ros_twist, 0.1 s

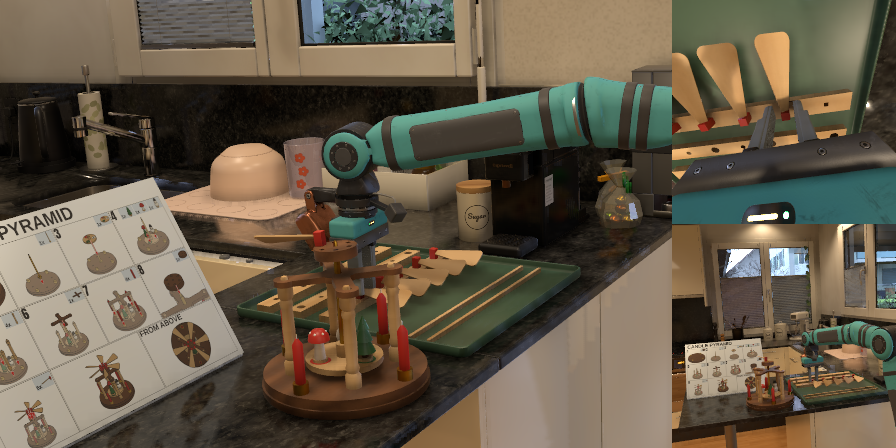R 763 29 954, 0 0 -100, 13 99 0, 26. Camera 111 1480 1469, 42 -87 -25, -91 -41 -8

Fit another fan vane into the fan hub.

twist: {linear: {x: 0.000, y: 0.000, z: 0.000}, angular: {x: 0.00, y: 0.00, z: 0.00}}
gripper: {position: 0.009}
